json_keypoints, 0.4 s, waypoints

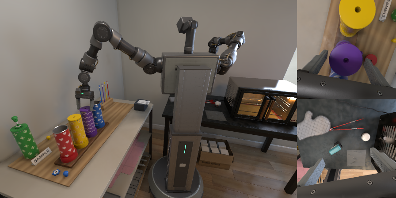R 564 -385 1186, 0 0 -100, 0 -100 0, 110. L -140 699 1081, -24 5 -97, 21 98 0, 87. Base. Camera -940 254 1532, 90 2 -43, 2 -100 0
{"right": {"points": [563.4, -384.5, 1305.6, 563.5, -319.7, 1185.5, 563.5, -449.7, 1185.7]}, "left": {"points": [-111.3, 692.2, 1197.3, -129.1, 751.1, 1081.1, -151.5, 645.9, 1080.9]}, "base": [0.0, 0.0, 0.000]}

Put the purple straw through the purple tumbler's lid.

{"right": {"points": [563.9, -386.3, 1304.7, 563.9, -321.3, 1184.7, 563.9, -451.3, 1184.7]}, "left": {"points": [-110.5, 691.6, 1220.3, -131.9, 730.4, 1103.9, -145.5, 664.3, 1103.9]}}
